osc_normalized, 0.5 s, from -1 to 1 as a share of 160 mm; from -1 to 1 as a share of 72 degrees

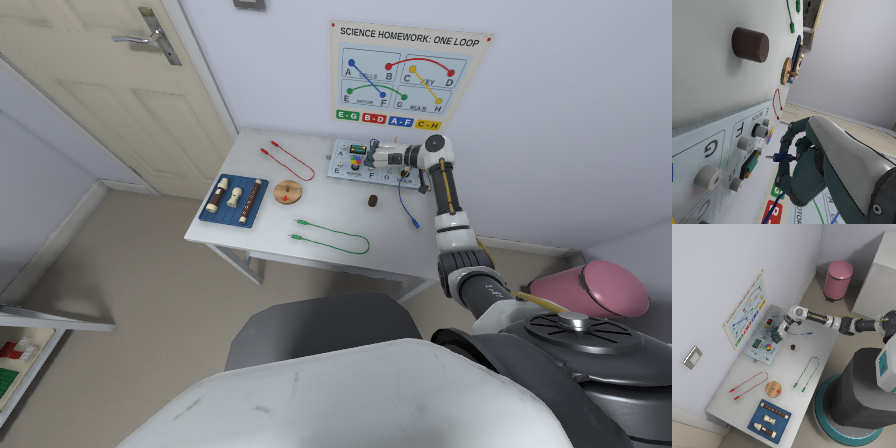R 640 -233 84, 87 18 -46, -19 98 2, 0, tips 16 35 106, 23 55 108, 6 45 63, -10 43 56, -22 42 51. Base. Head -9 57. Camera 103 -15 637, 46 -9 -88, -16 -99 1

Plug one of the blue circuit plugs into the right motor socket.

[0.003, 0.014, -0.081, -0.001, -0.008, -0.001, 1.00, 0.000, 0.000, 0.000, 0.000, 0.000, 0.000, 0.000, 0.000, 0.000, 0.000, 0.000, 0.000, 0.000, 0.000, 0.000, 0.000, 0.000, 0.000, 0.000, 0.000]
